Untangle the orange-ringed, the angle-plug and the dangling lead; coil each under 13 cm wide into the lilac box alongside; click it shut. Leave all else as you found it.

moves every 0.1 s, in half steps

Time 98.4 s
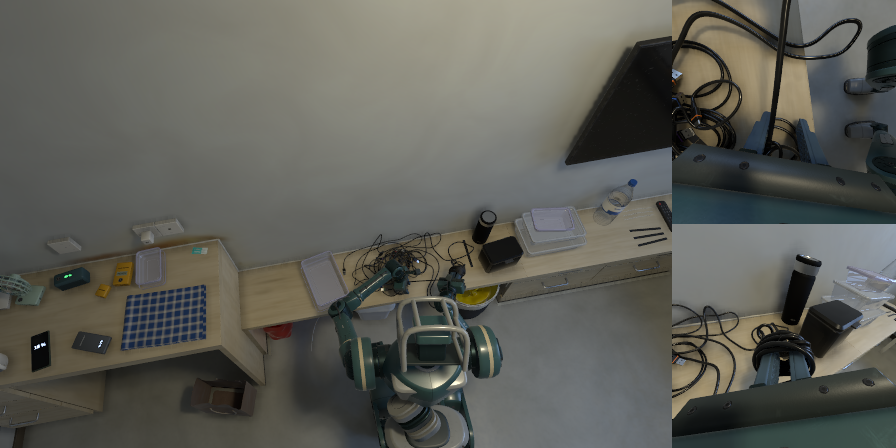C560 R604969456545530584585457470014e622983357 L548998447533594494480501402036e472951402

R513504499495502503500
R515504499497502503500
R516504500497502503500
R516504500495502503500
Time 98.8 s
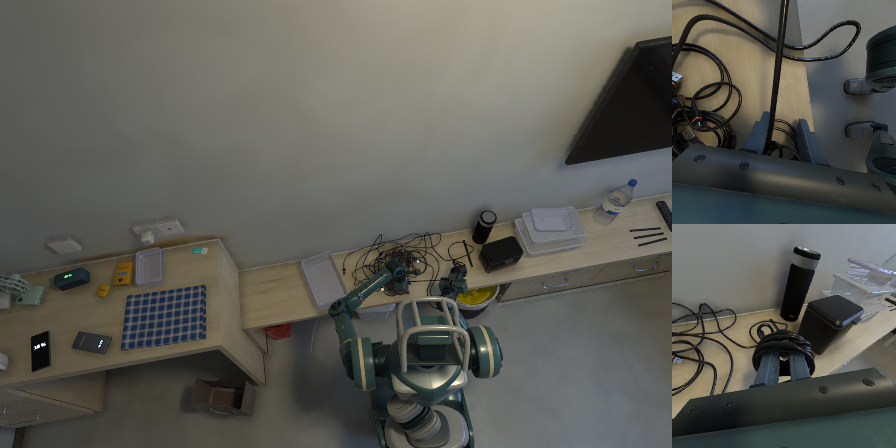C560 R606970456545534583586459470014e623983356 L549998447533594494480501402036e472951402

R517504498
R519502498496502501500
R519504498495502503500
R520502501
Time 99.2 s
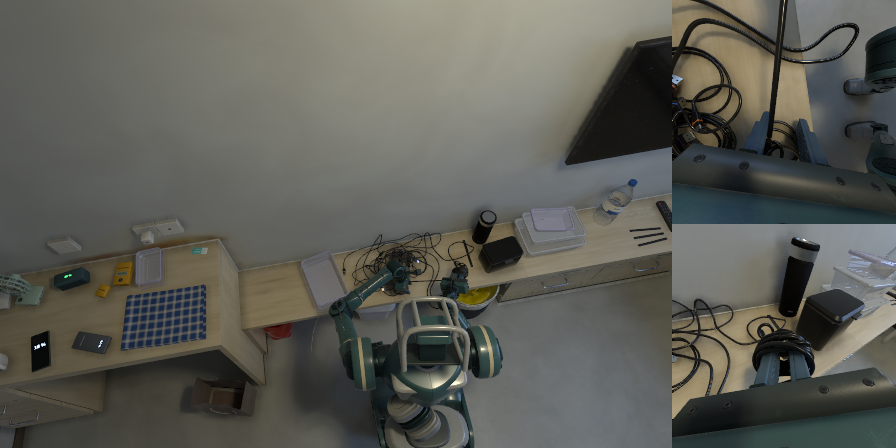C560 R607972456545537581587460470014e623983356 L549998447534594494480501402036e472951403

R521502499498500501500
R523502499496500501500
R523502499495502503500
R525500500496502501500
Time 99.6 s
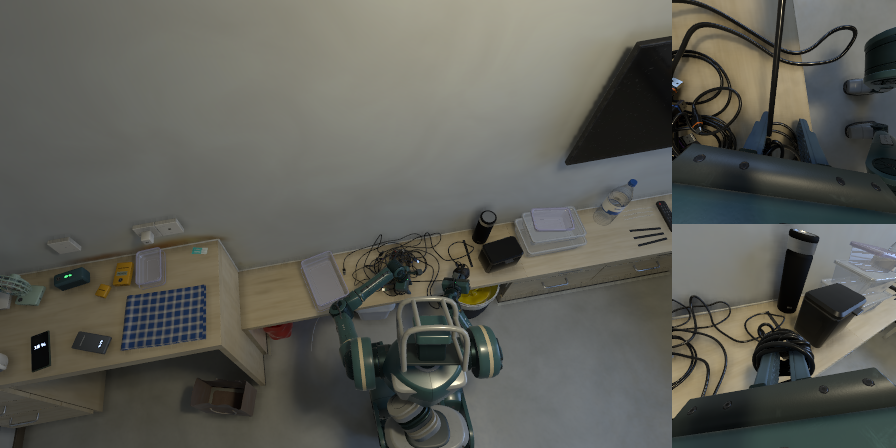C560 R609973456544540580588462471014e623983355 L550998446534594494479502402036e473951403

R498498500500500498500 L498500500500500500500
R494496501503498497500
hold
hold
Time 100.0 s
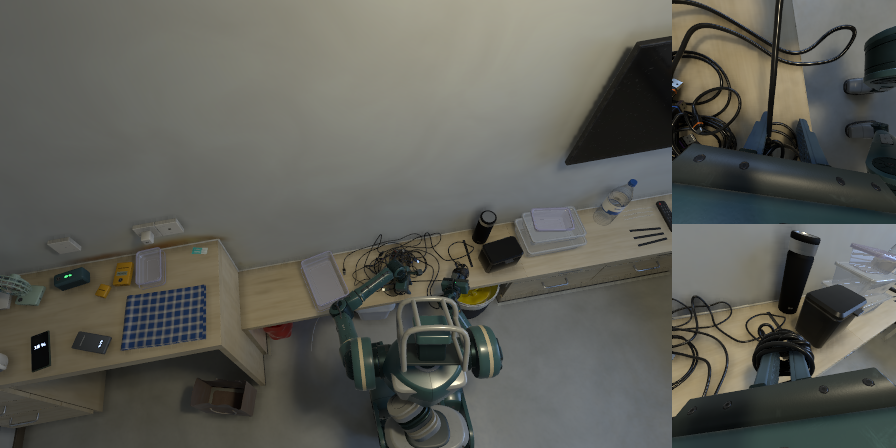C560 R608973456544539581587461471014e623983355 L550998446533594494478502402036e473951403

hold
hold
R492500500 L497484503501498504504
R482504500 L494466507502500511500
